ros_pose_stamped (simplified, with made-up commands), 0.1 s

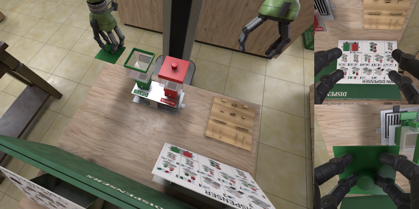R 577 -138 1114, 9 -1 -100, 8 100 0, 37, tips 18 -26 146, 18 26 146, -18 15 147, -18 -18 149. L 495 395 1186, 48 0 -88, 2 100 0, 70, tips 19 43 146, 18 -43 146, -18 -43 147, -18 43 147. Base. Camera 951 222 1575, -37 -17 -91, -35 94 -4
right_pose: {position: {x: 0.5769, y: -0.1384, z: 1.1143}, orientation: {x: 0.038, y: 0.998, z: -0.003, w: 0.043}}
right_gripper: {position: 0.0366}
right_thumb: {thumb_x: 0.0185, thumb_y: -0.0265, thumb_z: 0.1461}
right_index: {index_x: 0.0184, index_y: 0.0261, index_z: 0.1460}
right_middle: {middle_x: -0.0184, middle_y: 0.0148, middle_z: 0.1474}
right_ring: {ring_x: -0.0184, ring_y: -0.0179, ring_z: 0.1490}
left_pose: {position: {x: 0.4946, y: 0.3951, z: 1.1858}, orientation: {x: 0.008, y: 0.969, z: 0.000, w: 0.247}}
left_gripper: {position: 0.0702}
left_thumb: {thumb_x: 0.0185, thumb_y: 0.0431, thumb_z: 0.1464}
left_index: {index_x: 0.0184, index_y: -0.0431, index_z: 0.1463}
left_middle: {middle_x: -0.0184, middle_y: -0.0431, middle_z: 0.1467}
left_ring: {ring_x: -0.0184, ring_y: 0.0430, ring_z: 0.1469}
base: {forward: 0.0000, left: 0.0000, turn_left: 0.000}

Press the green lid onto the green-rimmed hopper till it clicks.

right_pose: {position: {x: 0.5746, y: -0.0928, z: 1.1481}, orientation: {x: 0.022, y: 0.999, z: -0.009, w: 0.045}}
right_thumb: {thumb_x: 0.0185, thumb_y: -0.0258, thumb_z: 0.1463}
right_index: {index_x: 0.0184, index_y: 0.0261, index_z: 0.1467}
right_middle: {middle_x: -0.0184, middle_y: -0.0014, middle_z: 0.1408}
right_ring: {ring_x: -0.0184, ring_y: -0.0050, ring_z: 0.1447}
left_pose: {position: {x: 0.4945, y: 0.3950, z: 1.1859}, orientation: {x: 0.008, y: 0.969, z: 0.000, w: 0.247}}
left_gripper: {position: 0.0700}
left_thumb: {thumb_x: 0.0185, thumb_y: 0.0438, thumb_z: 0.1464}
left_index: {index_x: 0.0184, index_y: -0.0435, index_z: 0.1464}
left_middle: {middle_x: -0.0184, middle_y: -0.0436, middle_z: 0.1469}
left_ring: {ring_x: -0.0184, ring_y: 0.0431, ring_z: 0.1468}
base: {forward: 0.0001, left: 0.0000, turn_left: 0.000}
